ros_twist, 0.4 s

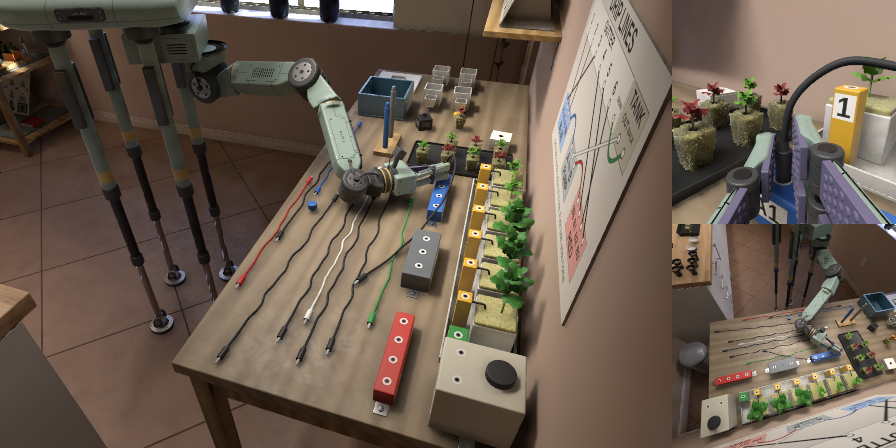R 866 -425 61, 96 28 -2, 28 -96 3, 11. Base. Camera 534 -1446 724, 4 78 -63, 100 -6 -1

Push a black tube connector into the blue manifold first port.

twist: {linear: {x: -0.002, y: 0.001, z: 0.018}, angular: {x: 0.00, y: 0.00, z: 0.00}}
gripper: {position: 0.000}
cmd_vel: {linear: {x: 0.000, y: 0.000}, angular: {z: 0.000}}
